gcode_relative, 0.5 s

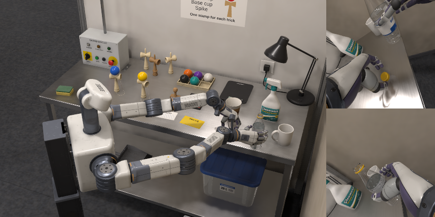R 883 -4 121, 76 58 -30, 61 -80 0, 73, tips 15 5 125, 21 92 126, 4 94 125, -12 95 122, -28 96 106. L 805 153 29, 0 -1 -100, -95 31 0, 46, tips 15 -16 124, 24 -77 125, 7 -77 125, -10 -40 66, -21 -39 60. Base. Camera -39 -1493 1504, 22 78 -59, 96 -28 -2

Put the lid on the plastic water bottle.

T1 G91 G1 X8.3 Y7.1 Z-3.3 A0.0 B0.0 C0.0 S79.7
T1 M100 (thumb) 0.0 -0.1 0.7
T1 M100 (index) -0.1 0.6 0.4
T1 M100 (middle) 0.0 0.2 0.2
T2 G91 G1 X0.0 Y0.5 Z-15.9
